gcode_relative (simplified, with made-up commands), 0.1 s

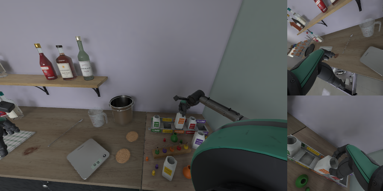R 386 -619 190, 0 0 -100, 77 -64 0, 35, tips 14 19 124, 24 69 125, 7 70 126, -10 42 56, -22 42 51. L 572 207 321, 0 0 -100, -100 0 0, 96, tips 15 12 123, 21 -106 124, 4 -106 125, -13 -107 122, -28 -104 102. Base. Head -36 29. Camera 76 -53 655, 71 -51 -49, -58 -81 0

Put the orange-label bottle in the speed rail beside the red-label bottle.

T1 G91 G1 X1.3 Y-2.2 Z-1.6 A-0.4 B0.3 C-0.5 S20.5
